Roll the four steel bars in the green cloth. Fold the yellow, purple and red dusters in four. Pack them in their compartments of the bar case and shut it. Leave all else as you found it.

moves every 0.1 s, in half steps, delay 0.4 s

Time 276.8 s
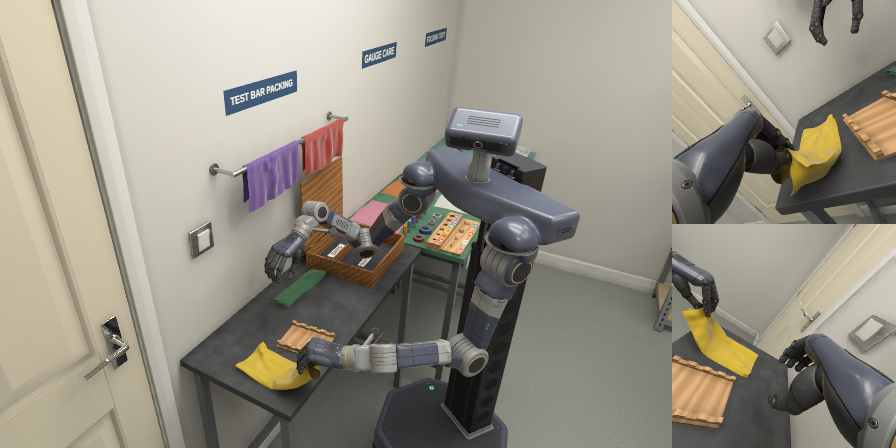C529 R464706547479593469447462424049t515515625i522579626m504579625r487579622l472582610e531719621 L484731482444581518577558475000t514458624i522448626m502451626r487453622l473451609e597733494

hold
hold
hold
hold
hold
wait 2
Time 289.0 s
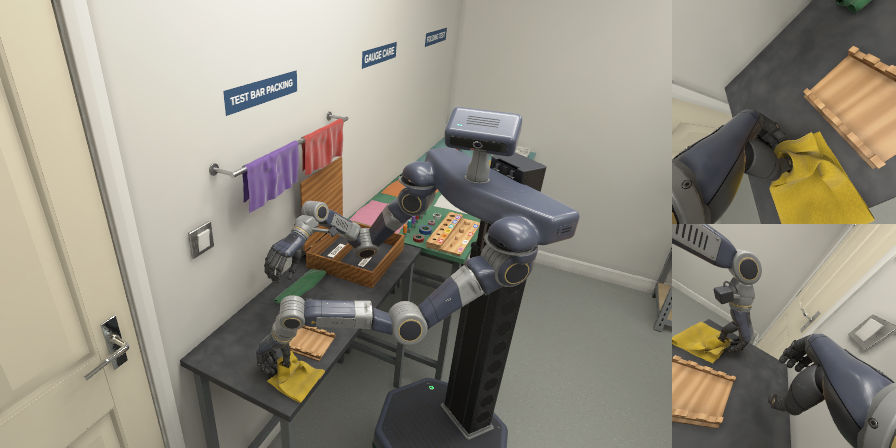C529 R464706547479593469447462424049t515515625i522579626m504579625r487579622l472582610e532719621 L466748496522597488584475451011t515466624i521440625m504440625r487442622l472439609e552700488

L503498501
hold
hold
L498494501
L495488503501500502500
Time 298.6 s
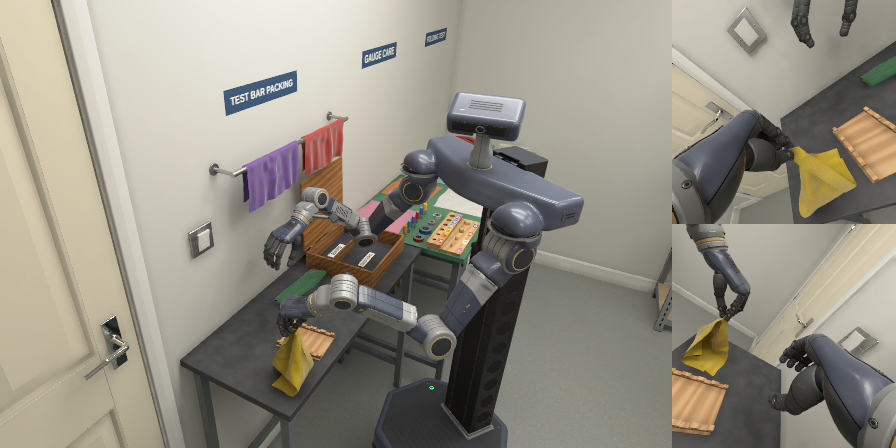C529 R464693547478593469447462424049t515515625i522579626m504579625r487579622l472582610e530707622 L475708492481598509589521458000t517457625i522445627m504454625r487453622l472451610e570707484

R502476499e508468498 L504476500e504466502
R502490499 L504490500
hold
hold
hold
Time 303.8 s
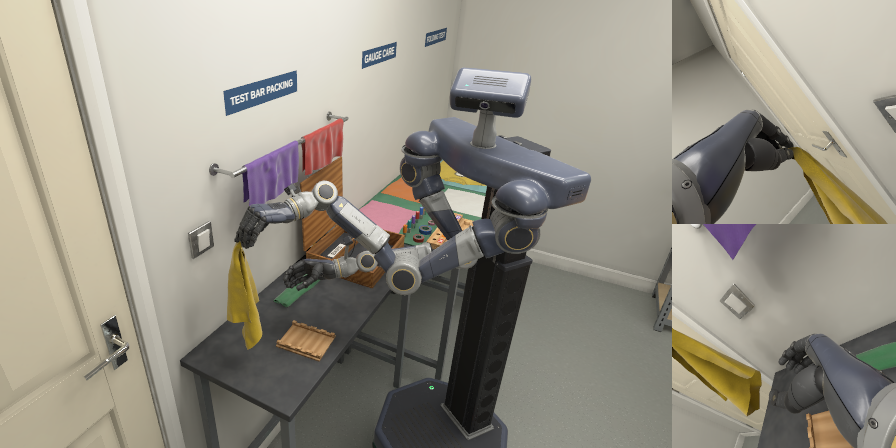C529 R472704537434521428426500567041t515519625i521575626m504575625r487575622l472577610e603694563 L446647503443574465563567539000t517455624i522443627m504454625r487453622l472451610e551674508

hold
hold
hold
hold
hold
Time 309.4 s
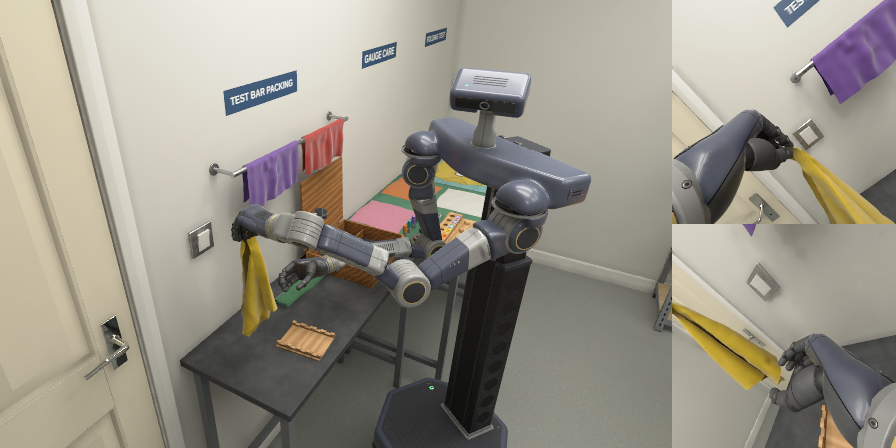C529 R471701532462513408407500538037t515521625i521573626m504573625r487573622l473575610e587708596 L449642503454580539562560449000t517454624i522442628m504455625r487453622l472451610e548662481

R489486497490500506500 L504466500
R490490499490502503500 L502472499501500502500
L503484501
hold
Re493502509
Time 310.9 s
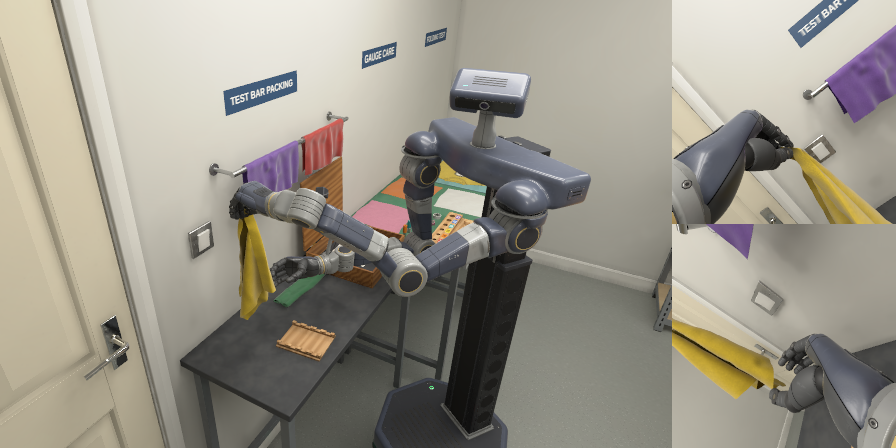C529 R464696531460495408408500540038t515520625i521573626m504574625r487574622l473576610e578710601 L449628504452578540560563450000t517454624i522442628m504455625r487453622l472451610e545654480

hold
hold
Re493500504
hold
R503498498
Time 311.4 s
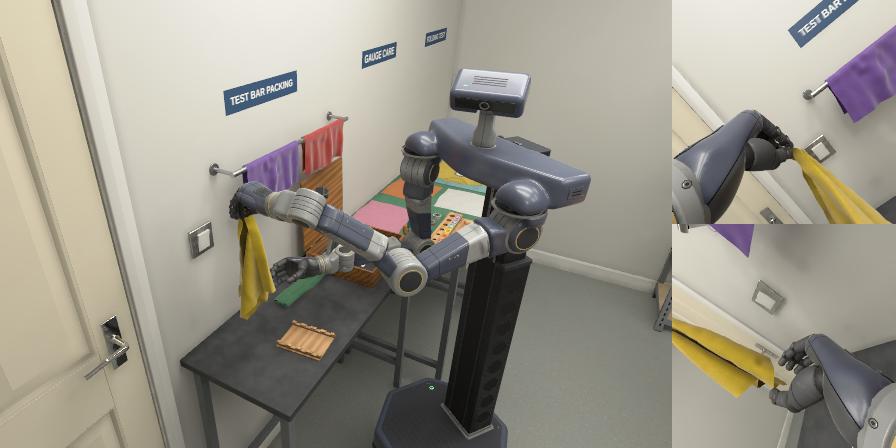C529 R464696531461495408408500539038t515520625i521573626m504574625r487574622l473576610e578710602 L449628504452578540560563450000t517454624i522442628m504455625r487453622l472451610e545654480

hold
Re495500503
hold
hold
R496496500497500502500i500501500 L503488501501502502500
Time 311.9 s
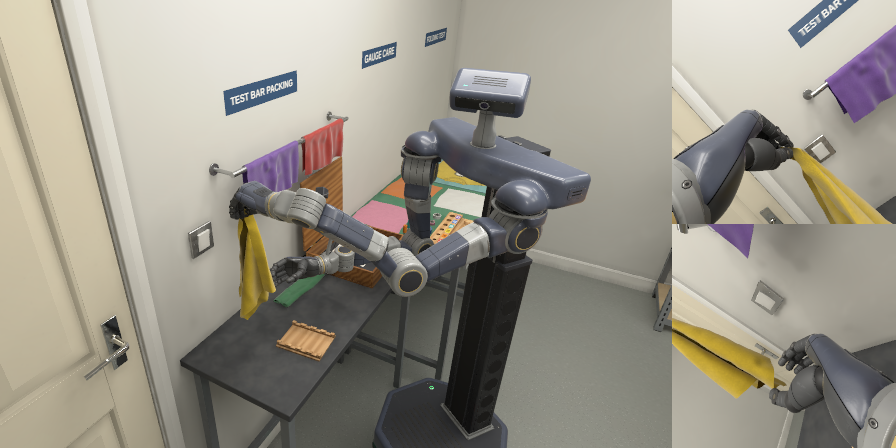C529 R464696531460495408408500540038t515520625i521573626m504574625r487574622l473576610e577710604 L449628504452578540560563450000t517454624i522442628m504455625r487453622l472451610e545654480

R485488495487496505500 L504458500504502502500
R474482492477496511500r500501500e489504437 L504432500505500504500
R470482488473496513500e483490431 L503422498503500505500
R463480489470498516500t500499500m500501500l500501500e477484418 L504422500504500507500
R465484492475500512500e474494425 L503436501503500505500
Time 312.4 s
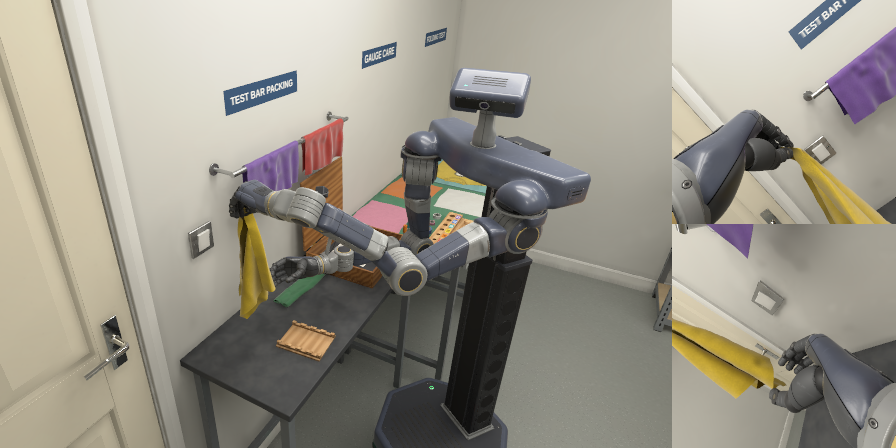C529 R463695531461493408408501539038t515520625i521573626m504574625r487574622l473576610e576710604 L449626504451577541559564450000t517454624i522442628m504455625r487453622l472451610e545653480

R477488488481498507500 L503442501503500505500
R484492489484498505500 L504452502
R490494492489498504500 L505466501
R496496498 L505484501501500502500
L503496501
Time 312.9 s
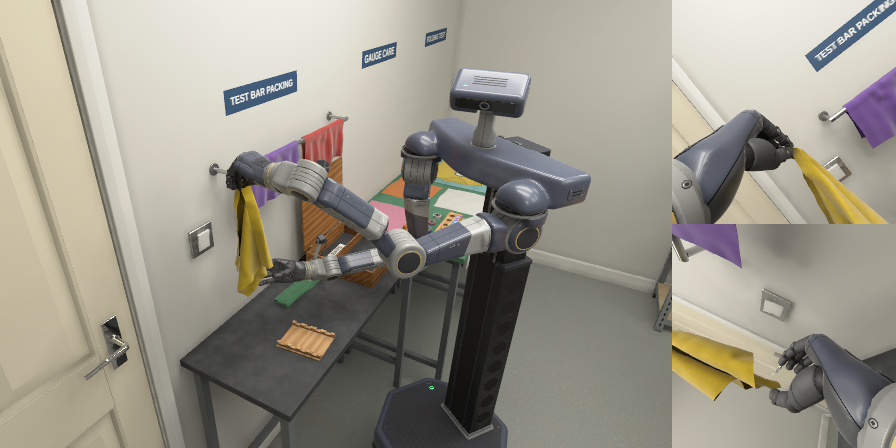C529 R455690528467469411406500535039t515520625i521574626m504574625r487575622l473576610e572709586 L448607504448573544556568453000t517454624i522442628m504455625r487453622l472451610e543641480

hold
hold
hold
hold
hold
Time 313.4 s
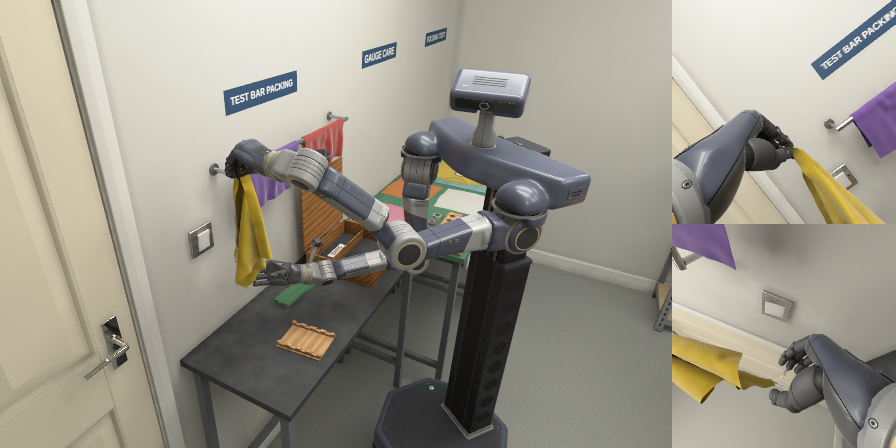C529 R453689527468463413406500534040t515519625i521574626m504575625r487575622l473577610e569708580 L449601504447572545555569453000t517454624i522442628m504455625r487453622l472451610e542635480

hold
R503498501
hold
hold
hold
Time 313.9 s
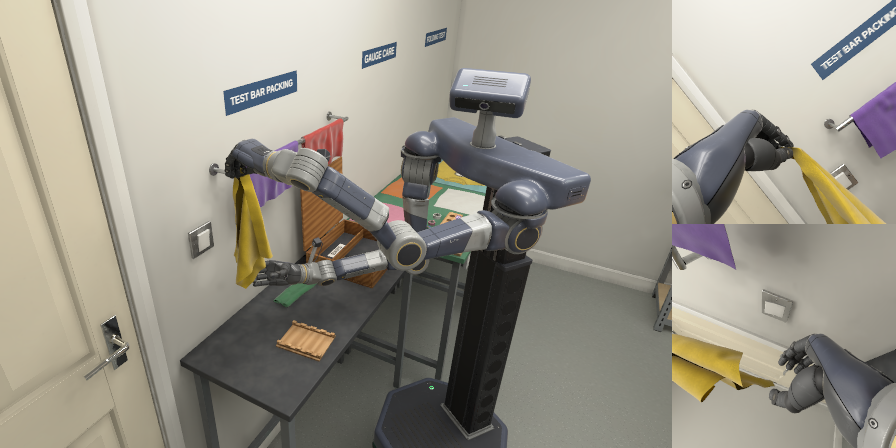C529 R453689526468463413406500534040t515519625i521574626m504575625r487575622l473577610e569708580 L448601504447572545555569453000t517454624i522442628m504455625r487453622l472451610e542635480

R501498495i500501500
R497498488r500501500
R493496481
R491496477t500499500m500501500l500501500 L504498500
R489494474
R488494472
R488490472
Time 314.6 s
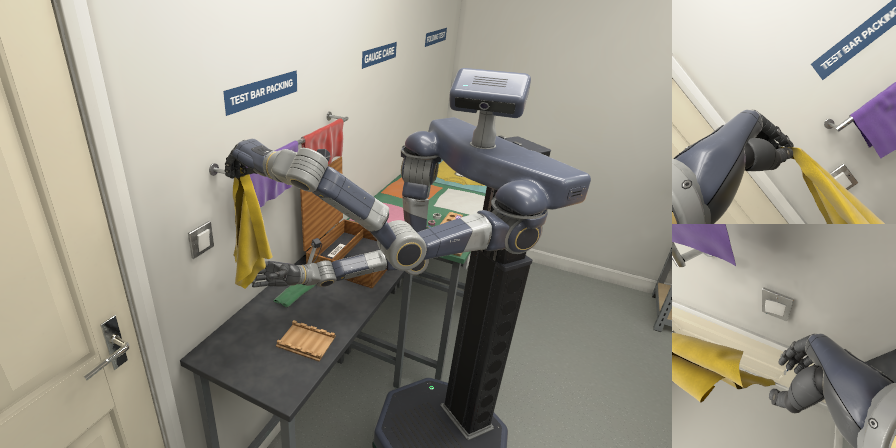C529 R452688524468463413406500534040t515519625i521575626m504575625r487575622l473577610e568708578 L448601504447572545555569453000t517454624i522442628m504455625r487453622l472451610e542635480

R487490473m500499500
R487490473
R487488473
R489486474
R490486478
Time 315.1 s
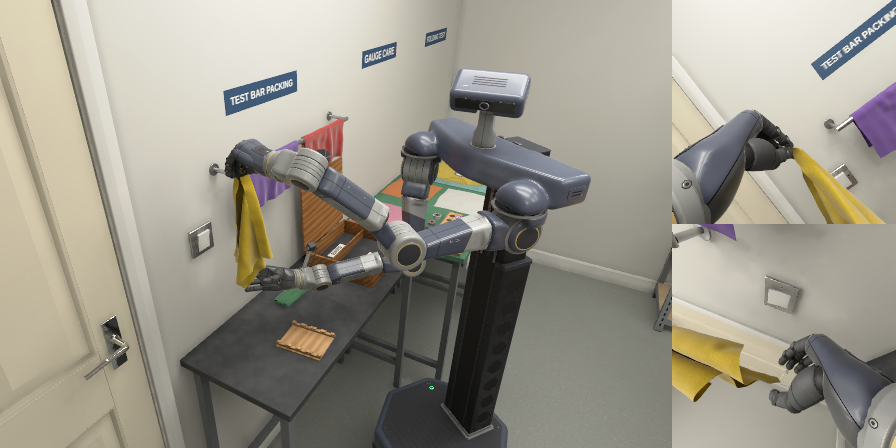C529 R448687517468463413406500534041t515519625i521575626m504575625r487575622l473577610e564706572 L449601504447572545555569453000t517454624i522442628m504455625r487453622l472451610e542635480

R493490483
R496492489
R499496494
hold
hold
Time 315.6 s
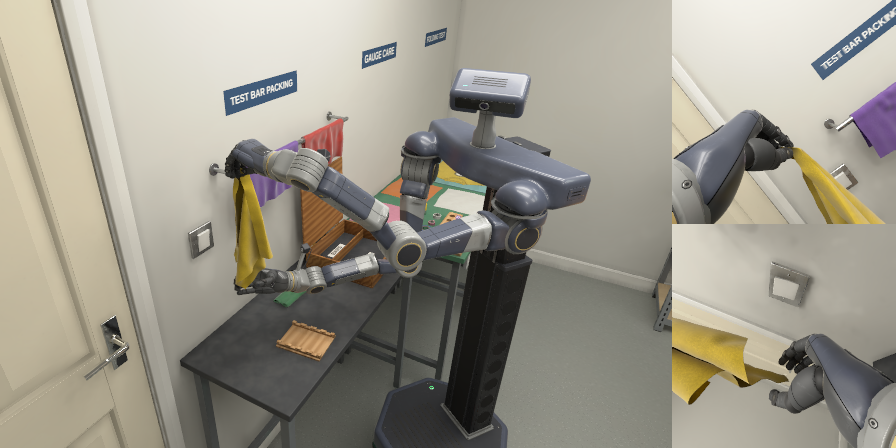C529 R444684510468463413406500534041t515519625i521575626m504574625r487575622l473577610e560703566 L449601503447572545555569453000t517454624i522442628m504455625r487453622l472451610e542635480

Rt500505500i500494500m500496500r500495500l500498500
Rt500506500m500495500r500494500l500497500
Ri500493500m500495500r500494500
Rt500505500i500493500m500495500r500494500l500497500
Rt500505500i500493500m500495500r500494500l500496500
Rt500505500i500493500m500495500r500494500
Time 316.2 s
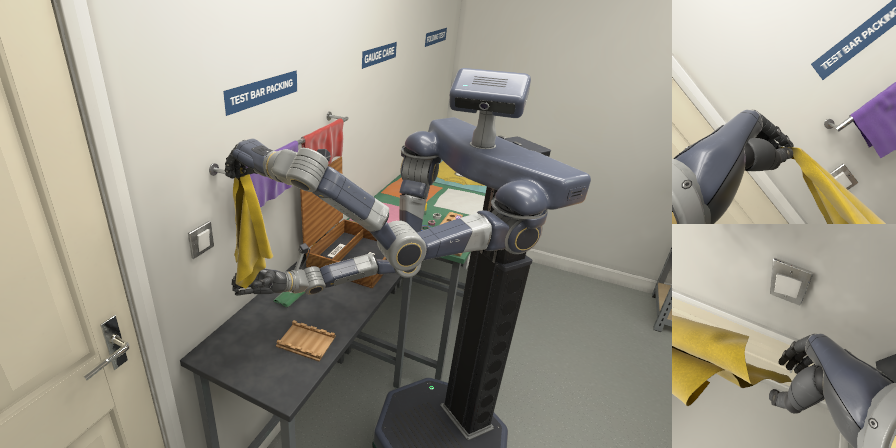C529 R444683509468463413406500534036t515521625i521572626m504572625r487573622l473576610e559702564 L449601504447572545555569453000t517454624i522442628m504455625r487453622l472451610e542635480

Rt500505500i500493500m500495500r500494500l500496500
Rt500505500i500493500m500495500r500494500l500495500
Rt500505500i500493499m500495500r500494500l500495500
Rt500505500i500493499m500495500r500494500l500494500
Rt500505500i500494500m500495500r500494500l500494500
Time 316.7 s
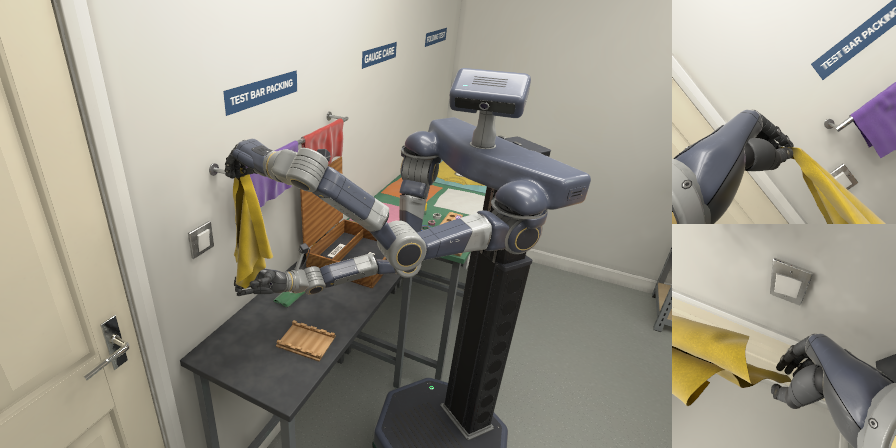C529 R444683509468463413406500534020t515528625i521562626m504565625r487564622l472571610e559702564 L449601504447572545555569453000t517454624i522442628m504455625r487453622l472451610e542635480

Rt500505500i500495500m500495500r500494499l500494500
Rt500506500i500495499m500495500r500494499l500494500
Rt500506500m500495500r500494500l500494500
Rt500508499m500495500l500494499
Rt500509499m500494500l501493499
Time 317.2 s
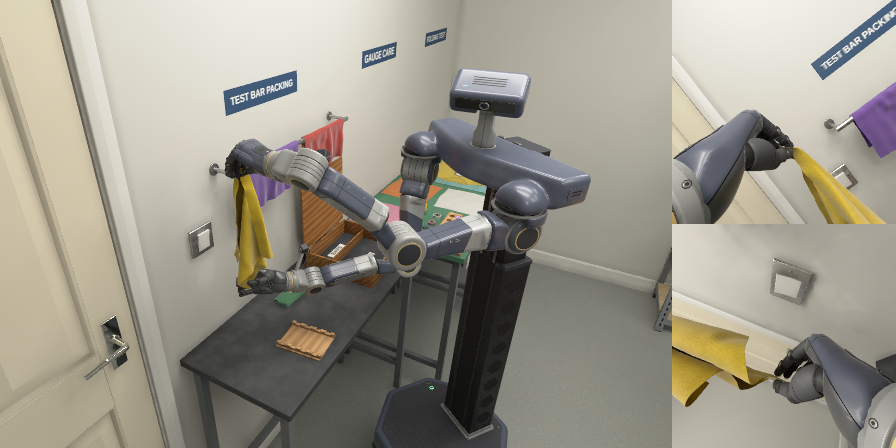C529 R444683509468463413406500534004t515535625i522552626m504557625r487555622l472563610e559702564 L449601504447572545555569453000t517454624i522442628m504455625r487453622l472451610e542635480

Rt501506499i499496499m500499500l501493500
Rt502520492i498489495m500495497
Rt505534483i497481491m501491494
Rt506543476i496476488m501488493
hold
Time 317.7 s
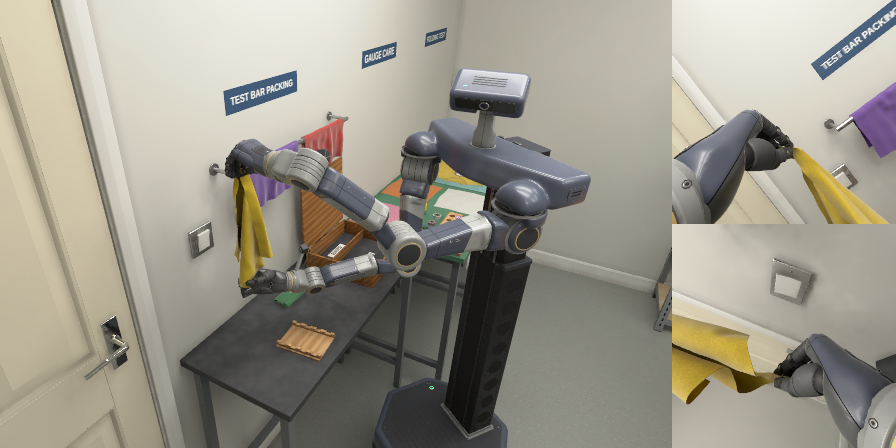C529 R444683509468463413406500534000t514539626i522550626m504550626r487547622l472553609e559702564 L449601504447572545555569453000t517454624i522442628m504455625r487453622l472451610e542635480

Rt507540477
hold
hold
hold
hold
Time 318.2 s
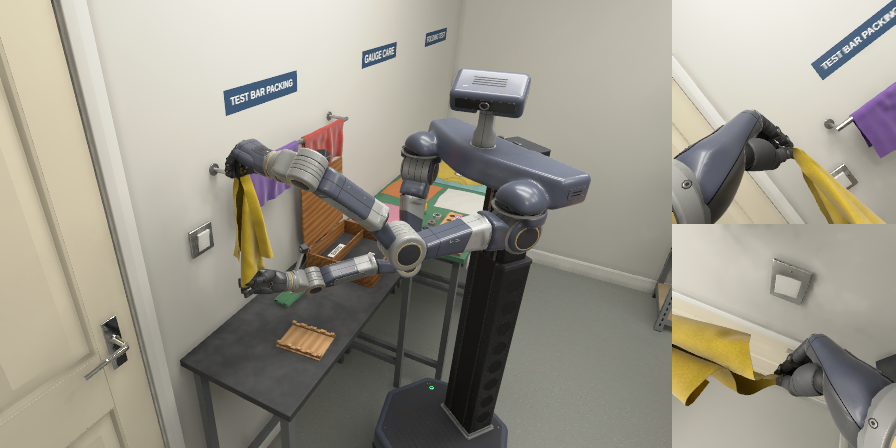C529 R444683509468463413406500534000t513543625i521549625m503550625r487547622l473549610e559702564 L449601504447572545555569453000t517454624i522442628m504455625r487453622l472451610e542635480

Rt507539478
hold
hold
hold
hold
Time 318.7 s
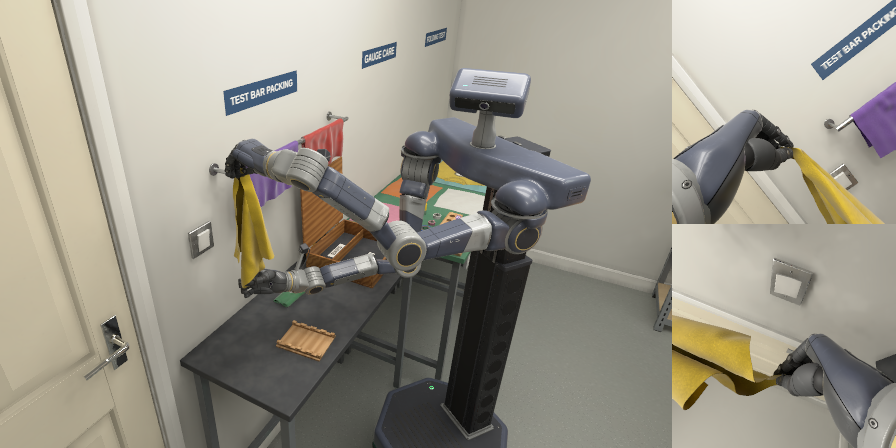C529 R444683509468463413406500534000t513543624i522549625m503550625r487547622l473549609e559702564 L449601504447572545555569453000t517454624i522442628m504455625r487453622l472451610e542635480

hold
hold
hold
hold
hold
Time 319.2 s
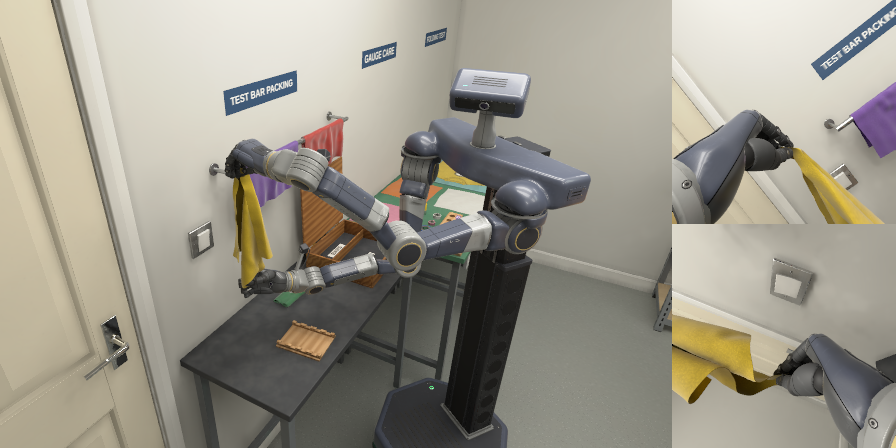C529 R444683509468463413406500534000t513543624i522549625m503550625r487547622l473549609e559702564 L449601504447572545555569453000t517454624i522442628m504455625r487453622l472451610e542635480

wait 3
R504496502504500502500 L506502483500498500500
R504492502509500504500 L507506461500496500500
R504490500516500504500 L509512441500494500500
R505486497520500507500 L512518430500494500500
R506486499524500509500 L516524421500494500500
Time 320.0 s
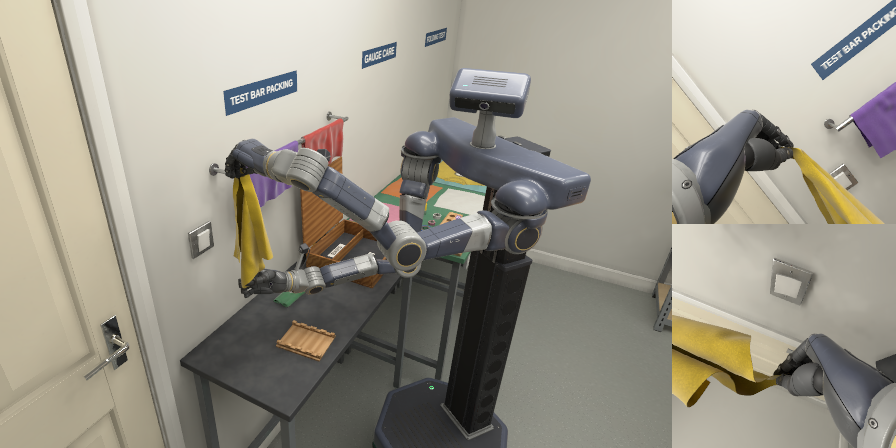C529 R444683509468463413406500534000t513543624i522549625m503550625r487547622l473549609e559702564 L449601504447572545555569453000t517454624i522442628m504455625r487453622l472451610e542635480

R506484499526500508500 L519530417500494500500
R506482499526500508500 L521536418500492500500
R508482498527500510500 L525540425500492500500
R507480496528500509500 L528542433500492500500
R507480496527500507500 L530544441500492500500
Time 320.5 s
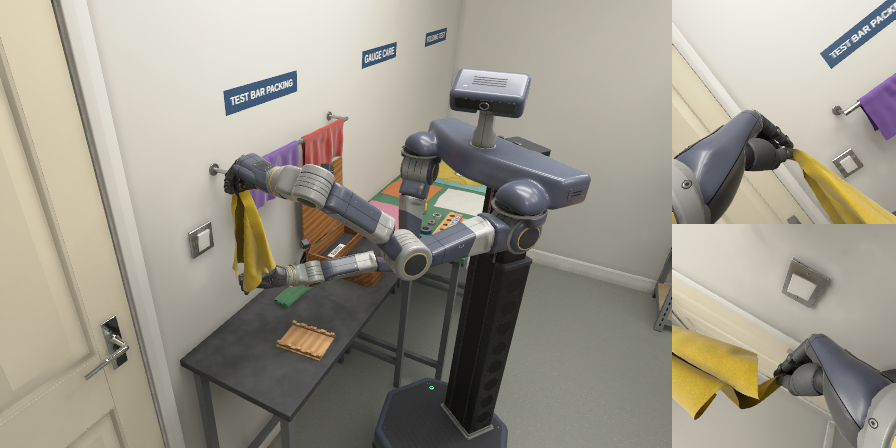C529 R445681508470475408406489533000t513544624i522549625m503550625r487547622l473549609e558703568 L451606487445572542557569456000t517454624i522442628m504455625r487453622l472451610e545638473

R508480498526500508500 L535550445500492500500
R509480495527500510500 L540558446500492500500
R508478493527500510500e490496494 L543568447500492500500e534562480
R509478492527500510500 L547574449499492498500
R510480494528500509500 L544578453499492498500
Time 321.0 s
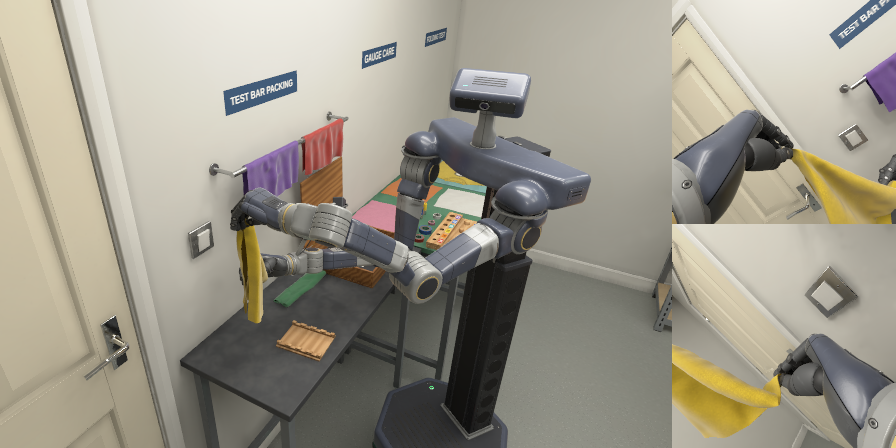C529 R446678507471497404408474529000t513544624i522549625m503550625r487547622l473549609e555705576 L457617467442572538560570461000t517454624i522442628m504455625r487453622l472451610e550649465

R509478492527500507500 L541578460500492500500
R509476492526500508500 L535574468500492500500
R509478492527500510500 L526568478502490499500
R510476489528500509500 L519558489509488499500
R510476489528500509500 L514552496516486500500
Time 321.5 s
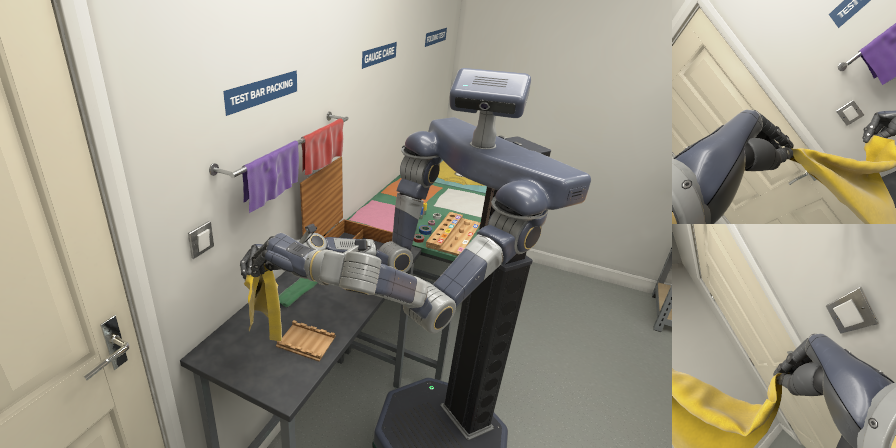C529 R448673505471519406411460520000t513545624i522549625m503551626r487547622l473549609e554705574 L468636452439572533563569466000t517454624i522442628m504455625r487453622l472451610e559666461

R510476489527500510500 L513548502520486498500
R512476488527500510500 L512546505522484498500
R512474488527500507500 L513542506523484500500
R512474488527500507500 L514542508523484500500
R513476487527500510500 L512540509522482498500
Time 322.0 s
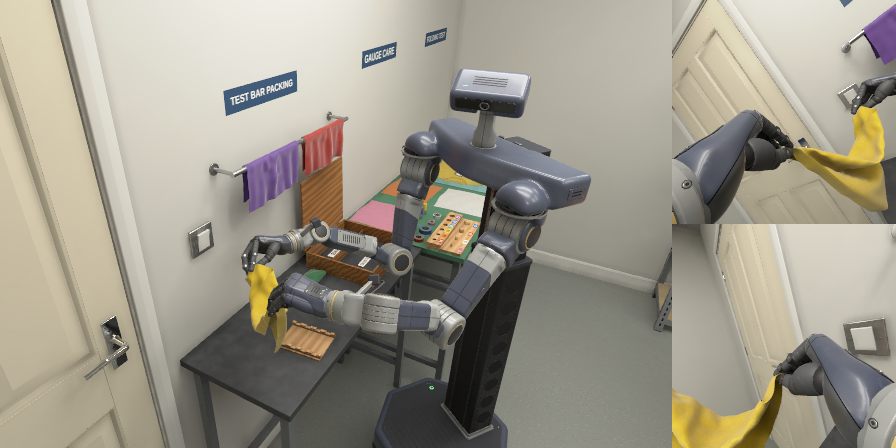C529 R450668502468539414415449508000t513546624i522550625m503551626r487547622l473549609e552702568 L475654446435570531566571478000t517454624i522442628m504455625r487453622l472451610e567682466

R512478488524500509500 L512536512521484499500
R508484493515500505500 L510520508513490499500
L505506504
L501500502500500500500
hold
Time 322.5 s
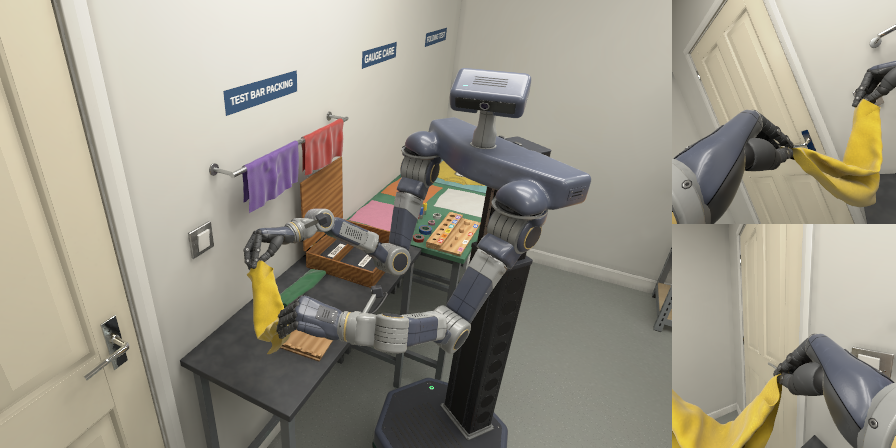C529 R453662499464557426419441494000t512546624i522550626m503552626r487547622l473549609e549698562 L478666447431563535568573504000t517454624i522442628m504456624r487453622l472451610e575694475

hold
L502496503
hold
R500498504
hold
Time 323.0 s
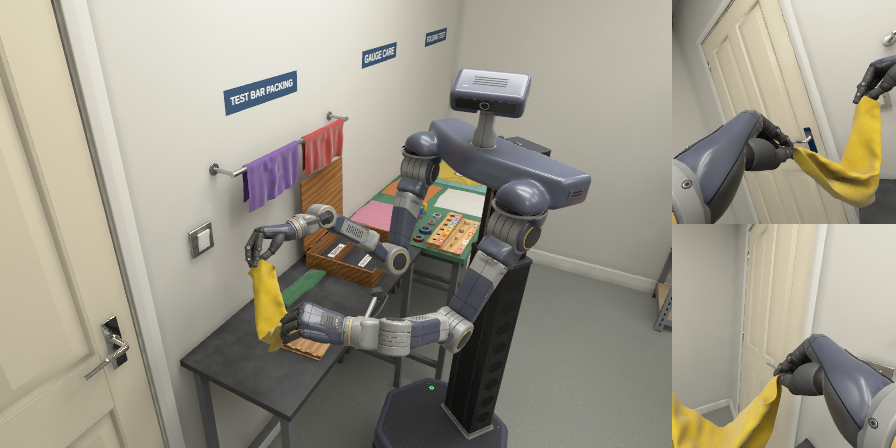C529 R453661497463561430421440490000t512546624i522550625m503552626r487547622l473549609e548696560 L478669448429561536568572511000t517453624i522442628m504456624r487453622l472451610e577696478

hold
R502500503
hold
R502498503
hold
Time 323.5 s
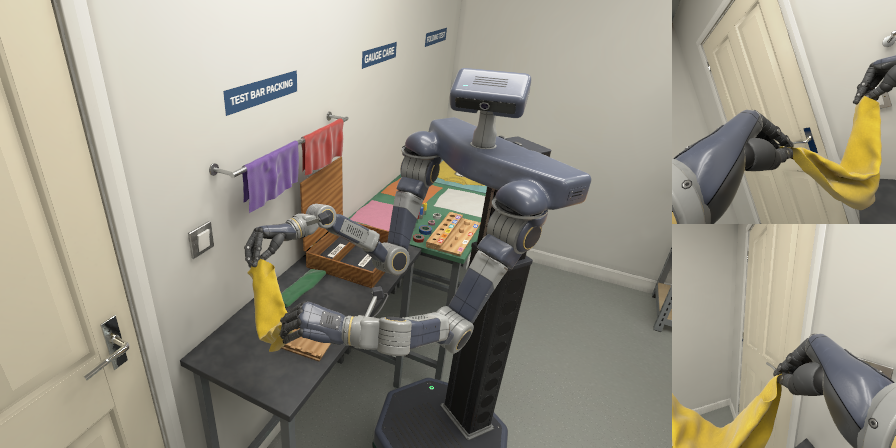C529 R453661498463561430421440490000t512546624i522550625m503552626r487547622l473549609e548696560 L479669448429561535568572511000t517453624i522442628m504456624r487453622l472451610e577696478

hold
hold
R507490496514500504500 L504514507510494501500
R512480488525498506500 L507530512519486501500
R513476487527498510500 L513536513523484500500
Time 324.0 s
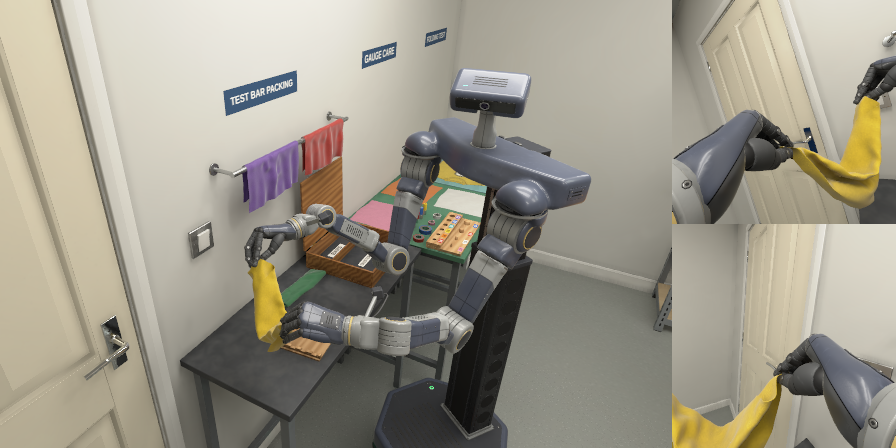C529 R453661498463561430421440490000t512546624i522550625m503552626r487547622l473549609e548696560 L479669448429561536568572511000t517453624i522442628m504456624r487453622l472451610e577696478

R512478488527500510500 L514534515523484500500
R513478487528500509500 L514532515523484500500
R513478487527500507500 L511532515523484500500
R512478488526500508500 L509532516523484500500
R512480488526500508500 L509532516523484500500
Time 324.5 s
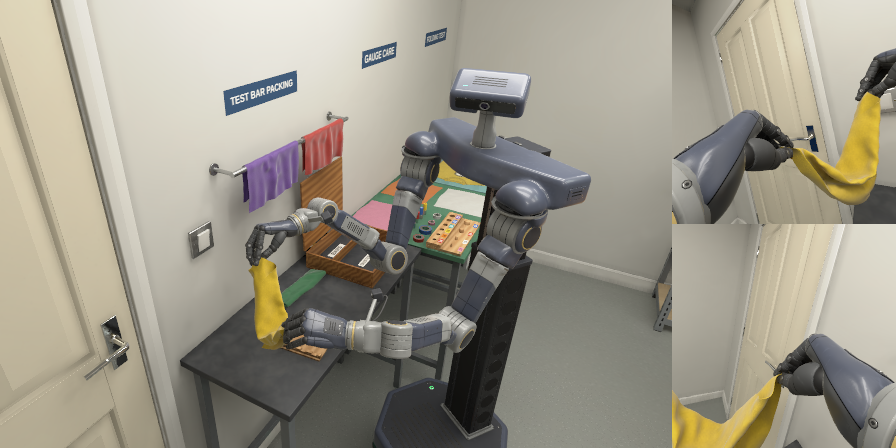C529 R454658496460568439423439481000t512546624i522549625m503552626r487547622l473549609e546694557 L480674450426557537567570525000t517453624i522442628m504456624r487453622l472451610e582701484

R512480488524500509500 L509532516525484499500
R513482490521500508500 L509530516525484499500
R509486492517500506500 L507530517523484500500
R507488496514500504500 L508528518523484500500
L507530519523484500500
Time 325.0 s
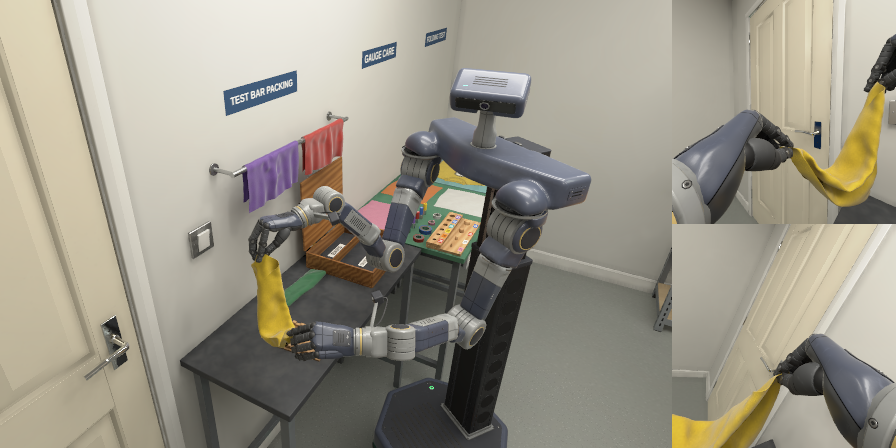C529 R457653493454578458428439466000t512546624i522549625m503552626r487547622l473549609e542688552 L482683453420548537561562550000t517453624i522441628m504456624r487453622l472451610e592706493

R503498501 L507528519523486500500
L507528519525486499500
L505528520525484499500
L503528521523484500500
L504526523523484500500
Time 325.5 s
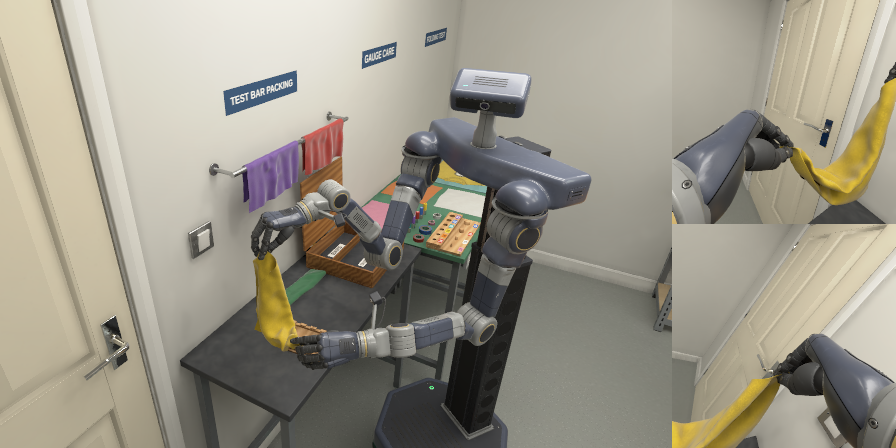C529 R459650491450581469431442457000t512546624i522549625m503552626r487547622l473549609e540684549 L483691457415540534551548571000t517452624i522441628m504456624r487453622l472451610e601709499

L505526525525486499500
L503522524524486502500
R501498502501500502500 L503522524523484500500
L502522527525486499500
L503520524523486500500
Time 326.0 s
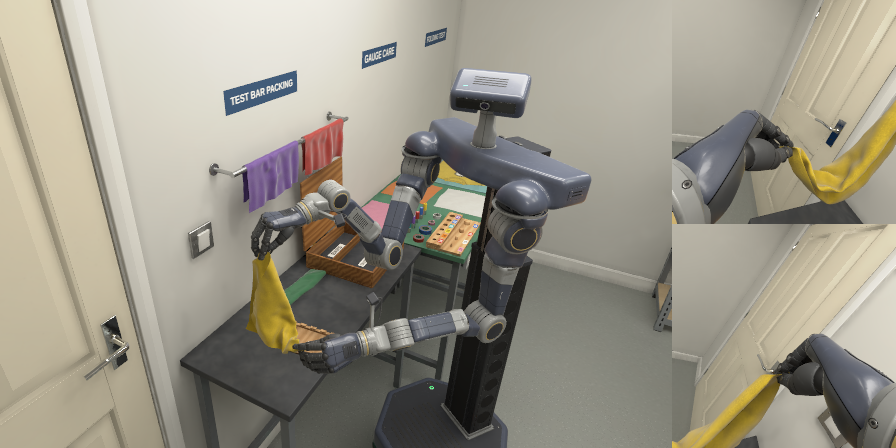C529 R459650491450581469431442457000t512546624i522549625m503552626r487547622l473549609e540684549 L484699462410533530540529587000t517452623i523441628m504456624r487453622l472451610e609710503

L503518521521486499500
L501512518516490500500
L501508513512492500500
L502504508507496500500
hold
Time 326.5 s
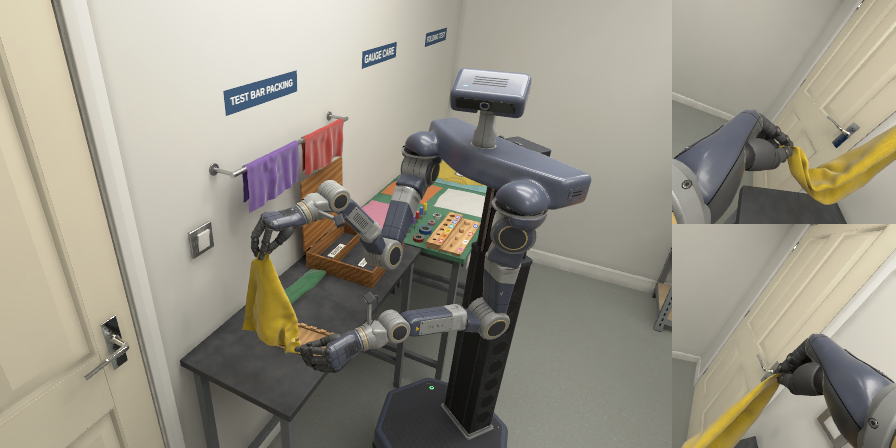C529 R459650491450581469431441457000t512546624i522549625m503552626r487547622l473549609e540684549 L485705468406526524527509596000t517451623i522440628m504456624r487453622l472451610e612710507

hold
hold
hold
hold
L500500504
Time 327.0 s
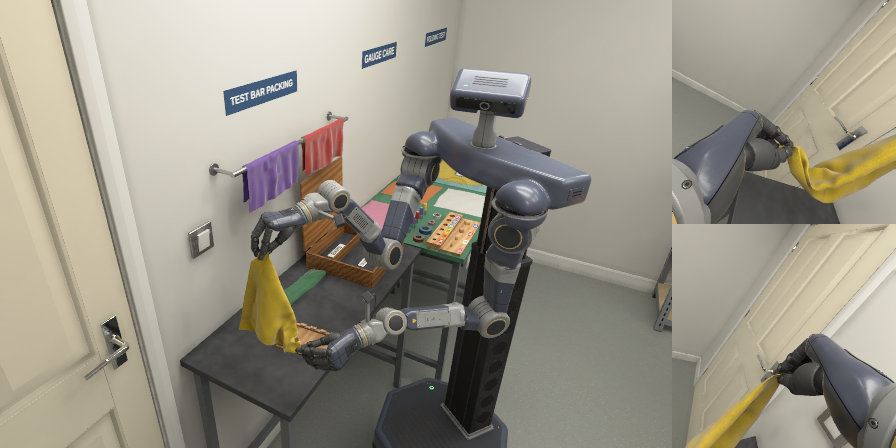C529 R459650491450581469431441457000t512546624i522549625m503552626r487547622l473549609e540684549 L485707470405524521521500598000t517451623i522440628m504456624r487453622l472451610e612710508

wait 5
L504498502t503471483i497527488m501505496r500498500l500498500
L505498501500498500500t500493495i498509496m500490500r500492500l498491501
Lt498520501i499492498m499476502r498474502l498479501
L503498501t498529502i499485499m499473502r499476501l500476500
Lt498533502i499484498m500477501r501484499l502483499
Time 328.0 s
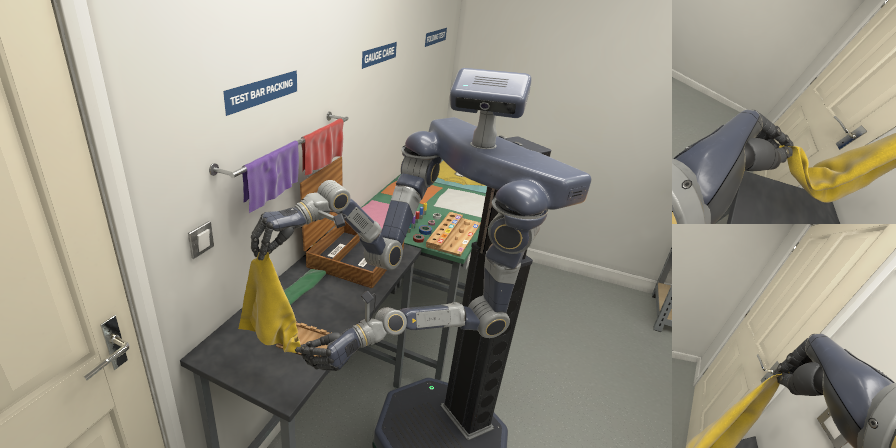C529 R459650491450581469431441457000t512546624i522549625m503552626r487547622l473549609e540684549 L484707470405524521521500598000t517451623i522440628m504456624r487453622l472451610e612710508

Lt500517501i500491499r502493498
Lt500505500i500498499m501496500r501497499l501497499
Lt500499500i500501500
Li500501500m500501500
Lm500501500
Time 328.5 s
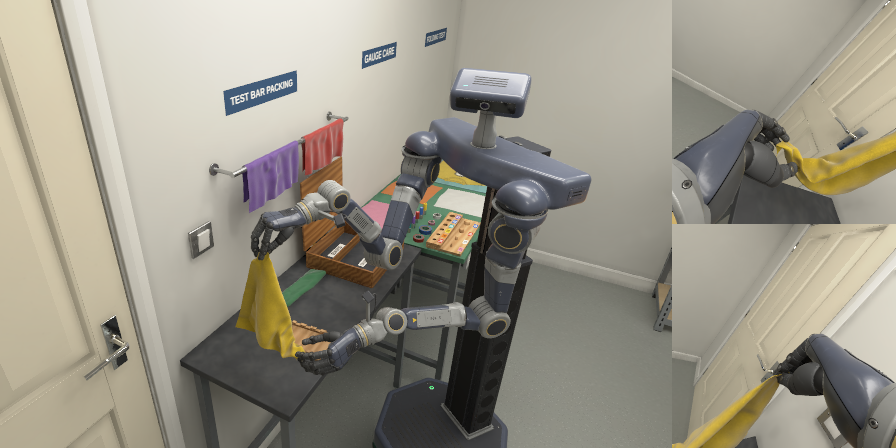C529 R459650491450581469431441457000t512546624i522549625m503552626r487547622l473549609e540684549 L485707470405524520520500598039t515480625i521425626m503427625r487427622l472425610e613710508

hold
hold
hold
hold
hold
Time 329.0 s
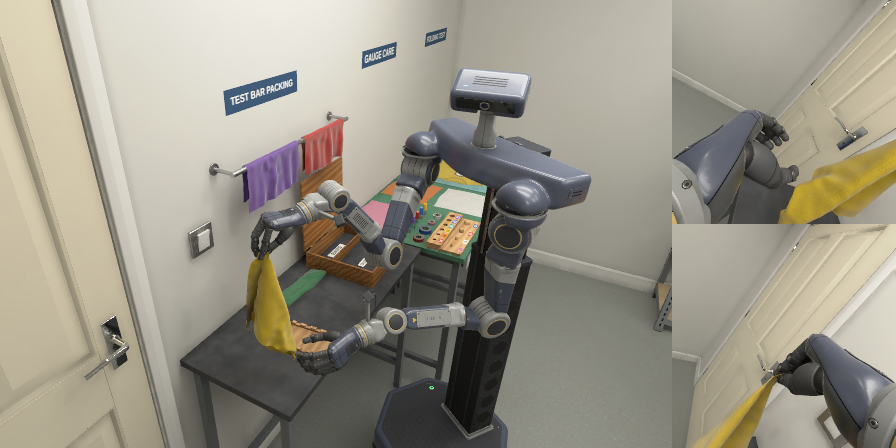C529 R459650491450581469431441457000t512546624i522549625m503552626r487547622l473549609e540684549 L485707470405524520520500598040t515481625i521426625m504426625r487425621l473423609e613710508

hold
hold
hold
hold
hold
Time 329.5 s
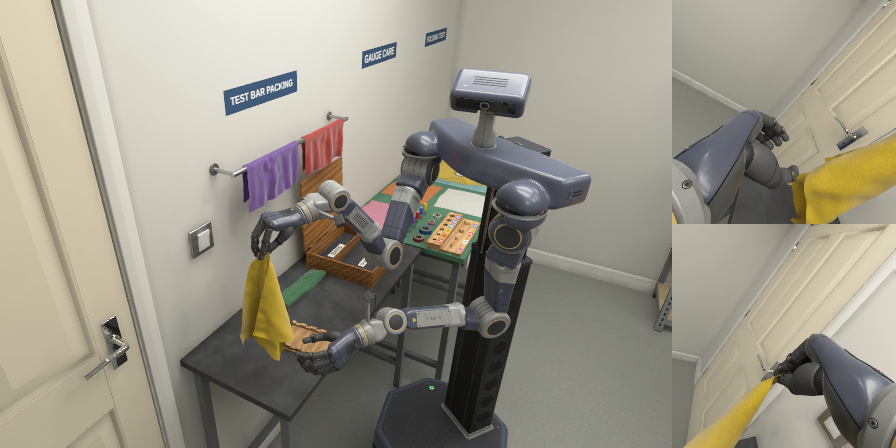C529 R459650491450581469431441457000t512546624i522549625m503552626r487547622l473549609e540684549 L485707470405524520520500598040t515481625i521426625m504426625r487425621l473423609e613710508

hold
hold
hold
hold
hold
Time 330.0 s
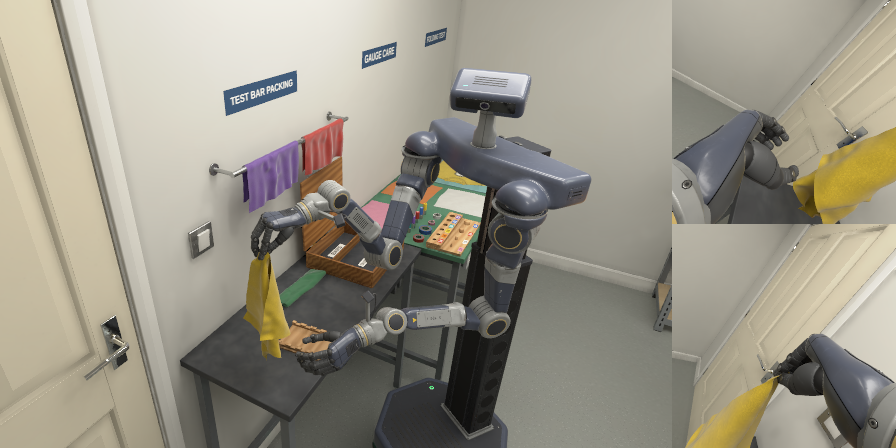C529 R459650491450581469431441457000t512546624i522549625m503552626r487547622l473549609e540684549 L485707470405524520520500598040t515481625i521426625m504426625r487425621l473423609e613710508

hold
hold
hold
hold
hold
